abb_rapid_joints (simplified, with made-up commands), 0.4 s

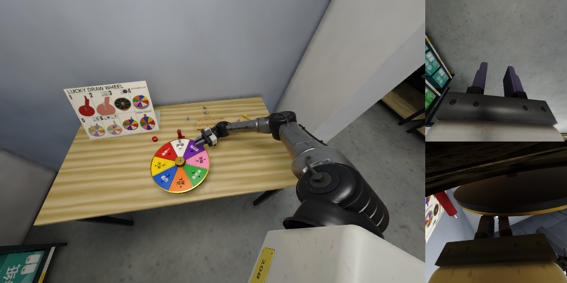R joints 32 59 -65 70 -1 57 -127, 508 -362 76, 43 90 -9, -90 43 0, 12. L joints 80 74 -98 131 76 -79 -1, 360 330 187, 0 0 -100, -86 -51 0, 34. Torso joints 420. Base. Head -56 57. Camera 199 -58 737, 31 -46 -83, -83 -56 0
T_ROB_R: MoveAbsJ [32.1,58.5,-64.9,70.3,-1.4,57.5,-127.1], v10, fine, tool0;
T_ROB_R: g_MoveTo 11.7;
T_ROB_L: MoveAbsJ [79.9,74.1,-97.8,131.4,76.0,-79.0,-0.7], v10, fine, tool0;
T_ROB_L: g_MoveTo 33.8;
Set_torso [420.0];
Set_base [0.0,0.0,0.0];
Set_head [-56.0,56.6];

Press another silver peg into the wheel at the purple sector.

T_ROB_R: g_MoveTo 27.7;
Set_base [0.0,-0.1,0.0];
